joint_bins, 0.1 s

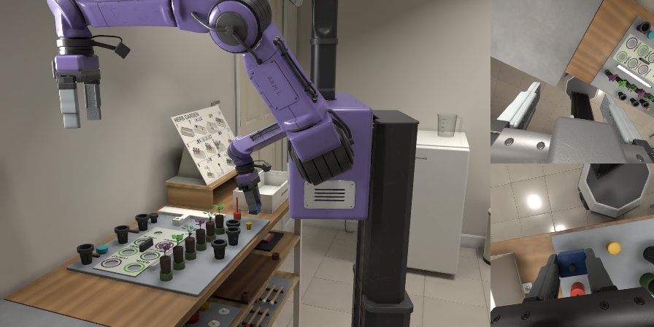R joints 87 112 65 128 -69 -96 63, 236 -437 73, -25 8 -97, 30 95 0, 39. L joints 154 13 22 69 15 -110 51, 544 219 484, 0 0 -100, 0 -100 0, 94. Torso joints 822. Base. Camera 153 1105 613, 7 -97 -24, -100 -7 -1

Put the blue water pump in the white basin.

129 131 134 116 135 120 117 90 128 128 128 128 128 128 128 255 128 128 128 128
